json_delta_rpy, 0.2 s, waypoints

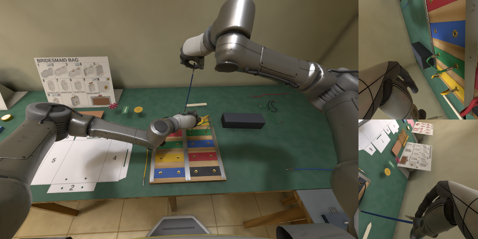R 637 -83 361, 54 -22 -81, 38 93 0, 0, tips 19 45 122, 20 61 124, 7 48 68, -11 47 61. L 605 -70 122, 92 -13 -37, 14 99 0, 21, tips 15 -24 123, 17 -77 124, 6 -47 80, -11 -44 71. Base. Head -2 49. Camera 134 -4 628, 66 -3 -75, -4 -100 0

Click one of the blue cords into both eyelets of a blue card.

{"right": {"position": {"x": -0.4, "y": 0.3, "z": 0.1}, "thumb": {"thumb_x": 1.0, "thumb_y": 9.9, "thumb_z": -4.1}, "index": {"index_x": 1.3, "index_y": -8.8, "index_z": -4.4}, "middle": {"middle_x": 0.0, "middle_y": 0.2, "middle_z": 0.3}, "ring": {"ring_x": 0.0, "ring_y": -0.3, "ring_z": 0.7}}, "left": {"position": {"x": 0.1, "y": 0.8, "z": 0.0}, "grip": 0.20, "thumb": {"thumb_x": 0.1, "thumb_y": 0.1, "thumb_z": 0.0}, "middle": {"middle_x": 0.0, "middle_y": 0.0, "middle_z": -0.8}, "ring": {"ring_x": 0.0, "ring_y": 0.0, "ring_z": 0.1}}}
